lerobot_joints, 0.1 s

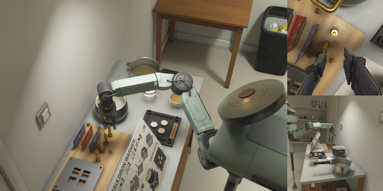R joints 40 120 -93 86 -60 90 92, 762 57 153, -1 0 -100, -73 -68 1, 34. Torso joints 610. Base. Camera 46 905 1506, 36 -59 -72, -86 -51 -1
{"j1.pos": 40.4, "j2.pos": 119.5, "j3.pos": -92.6, "j4.pos": 86.4, "j5.pos": -60.0, "j6.pos": 89.8, "j7.pos": 92.3, "grip.pos": 28, "t1.pos": 609.5, "forward.pos": 0.0, "left.pos": 0.0, "turn_left.pos": 0.0}

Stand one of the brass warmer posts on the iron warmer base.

{"j1.pos": 36.0, "j2.pos": 118.3, "j3.pos": -94.6, "j4.pos": 83.2, "j5.pos": -61.2, "j6.pos": 89.2, "j7.pos": 93.0, "grip.pos": 28, "t1.pos": 609.5, "forward.pos": -0.1, "left.pos": -0.2, "turn_left.pos": 0.0}
